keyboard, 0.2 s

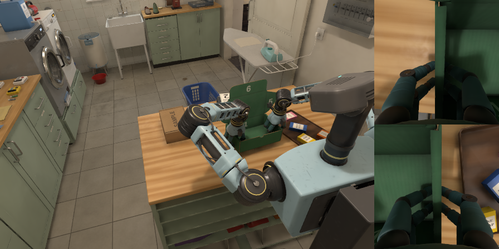R 384 810 937, -2 99 16, 95 -3 30, 3, tips 19 -11 128, 19 9 129, -19 9 129, -19 -10 127. L 166 807 866, -7 99 13, 95 2 31, 2, tips 19 13 130, 19 -6 131, -19 -6 131, -19 13 131. Base. Camera 1756, -5 62 79, 100 8 0

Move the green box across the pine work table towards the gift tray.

R> a2 f7 s8 e2 j1 x3 L> a5 f8 w1 e2 l1 x2
